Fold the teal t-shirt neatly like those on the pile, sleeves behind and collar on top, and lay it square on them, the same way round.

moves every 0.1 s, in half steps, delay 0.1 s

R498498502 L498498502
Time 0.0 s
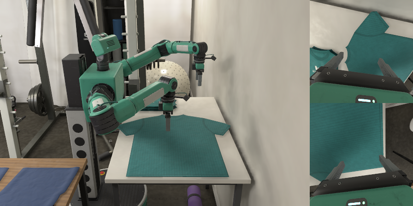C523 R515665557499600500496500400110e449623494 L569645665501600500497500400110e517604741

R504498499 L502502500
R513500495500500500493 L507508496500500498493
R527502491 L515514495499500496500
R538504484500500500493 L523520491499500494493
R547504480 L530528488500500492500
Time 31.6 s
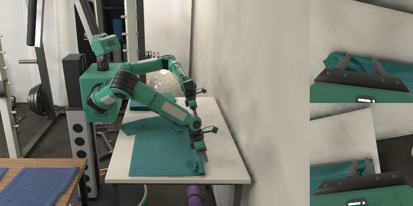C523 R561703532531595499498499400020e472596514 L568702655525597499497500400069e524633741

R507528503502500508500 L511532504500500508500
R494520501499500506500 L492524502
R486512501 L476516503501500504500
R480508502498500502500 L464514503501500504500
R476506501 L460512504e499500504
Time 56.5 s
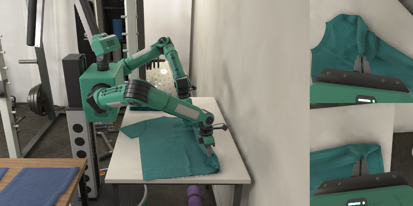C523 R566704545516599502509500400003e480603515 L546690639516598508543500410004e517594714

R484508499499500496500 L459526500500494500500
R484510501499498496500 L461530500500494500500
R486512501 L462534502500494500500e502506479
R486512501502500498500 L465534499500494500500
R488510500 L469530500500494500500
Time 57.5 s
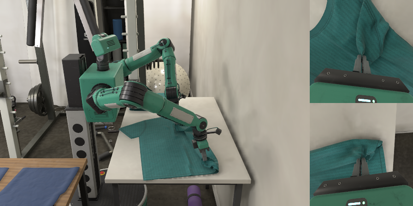C523 R561708544520598502509500400003e477604513 L533703638515598509550500413004e517596708

hold
R498498502
hold
L496498503
R496498503500500498500 L493498504500498500500
R495500503 L491500504
R492500502 L487502507
R492502502 L483506507
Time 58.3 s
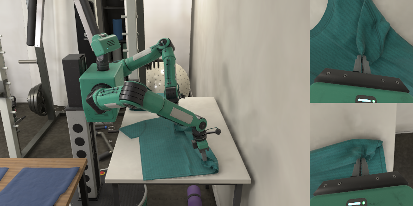C523 R561709544521598502509500400003e477604512 L531703638515598509550500414004e517596709

R491502504 L483506507
R491502504500500498500 L483506507
R493502504 L483506507498498498500
R495502503 L485508507
R495504503 L485510507500500500500
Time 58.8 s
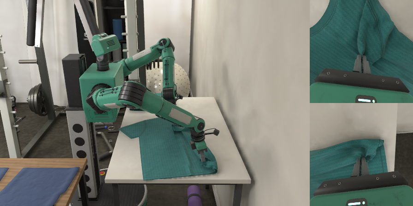C523 R559710544521598502509500400003e476604512 L527705639516598508551499414004e517596709

R494504501 L487512507
R492504502 L489512506e500504492
R493504504 L489512506
R495504503 L487512505
R496502503 L489512504
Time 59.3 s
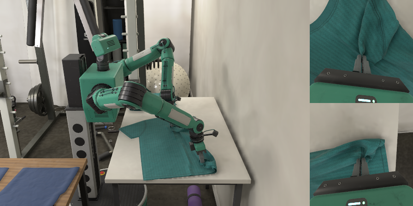C523 R558712544521598502509500400003e476604512 L525709641515598509551500414004e517596707

L493508504
R496500503 L496504503
hold
hold
L498498502
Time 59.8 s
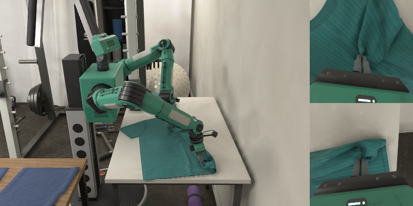C523 R558713545521598502509500400003e476604512 L524710641515598509551500414004e518597707

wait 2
L496496501500496500500
L494496499500494500500
L493494495498490502500
L491492494498486502500
L489492494498484502500
L486492493498482502500
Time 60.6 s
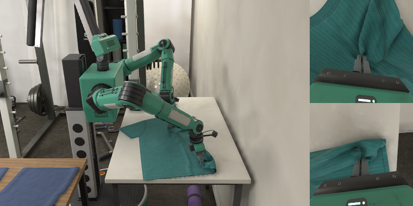C523 R558713545521598502509500400003e476604512 L522710640513599509557500418004e517597706

L486492493498482502500
L488494492498482502500
L488498492498484502500
L488502492498484502500
L490504490496484501500
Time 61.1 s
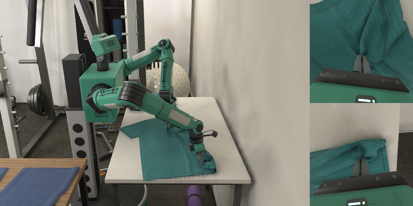C523 R558713545521598502509500400003e476604512 L519708637509599510570501428004e517597704

L490504490496484501500
L490506490498484500500e501504485
L492506491498486502500e501504485
L493504493498488502500
L493502497498492500500
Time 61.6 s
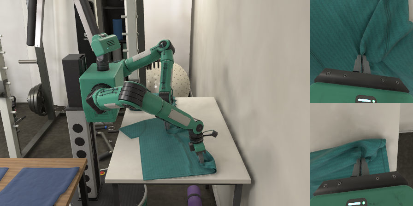C523 R558712545521598502509500400003e476604512 L518710634507599509579500439004e517598701

hold
hold
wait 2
L500500502
R498498500 L503502505500502500500
L506502507500504500500
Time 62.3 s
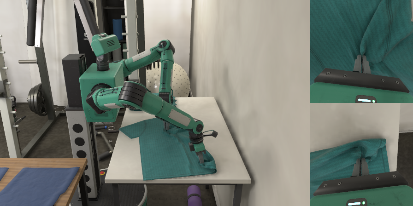C523 R558712545521598502509500400003e476604512 L517711634506599508580500440004e518598701

L508502509500504500500
R498498500 L508500509500504500500
R500500498500500502510 L506500507500504500510
R500500498500500502505 L503500505500502500505
R498498498500500500510 L503498505500500500511
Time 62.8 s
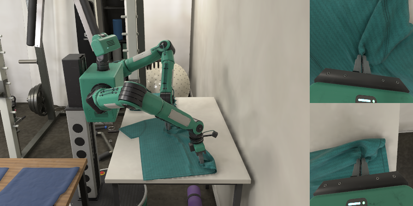C523 R558713544521598502509500400009e477605512 L519711635507599508578500437012e518598703

R498496498
R497496496500500500515 L499498504500502500529
R497496496 L498498502
R497498496498500500507 L500498502500500500507
L500498502498500500500
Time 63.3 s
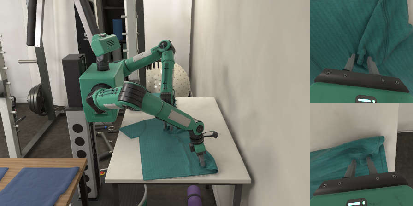C523 R558713543520598502509500400040e476605511 L520711636506599508577500436045e518599703

R498494498 L499496504498502500500
R498488498 L496490503500504500500
R496480499 L496482501500506498500
R496470501 L498472500500508500500
R494460501 L498464502500508500500
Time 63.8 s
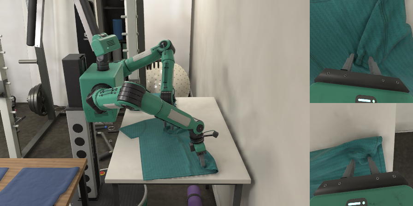C523 R557710542520598501509500400040e474604511 L520709636507599508575500434045e518597705

R494456501 L498460502500510500500
R492456502500500500503 L498458502500512500500
R490456500 L498460502500518500500
R485456497500500498500 L496460503502522498500e490482512
R478454494 L497458505502530498500e488478513
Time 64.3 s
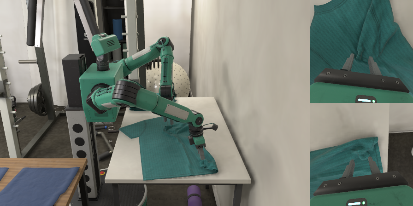C523 R556699542521598502509500400043e468600509 L520699636508599507566500425045e516592710

R472452493502500498500 L495456507501536496500
R470452492502500498500e455502479 L494456509501538496500
R470454492e455506479 L494458509503538495500
R472458491500500498500e460504484 L495462507503536495500
R474464493 L495468507501532496500
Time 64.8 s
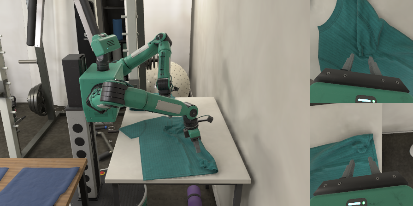C523 R549688539523597502509500400043e455600503 L519688638514599505538500408045e512587715

R480474494500500498500 L495476505502524498500
R485482497 L497484505502516500500
L498492502502508500500
hold
hold
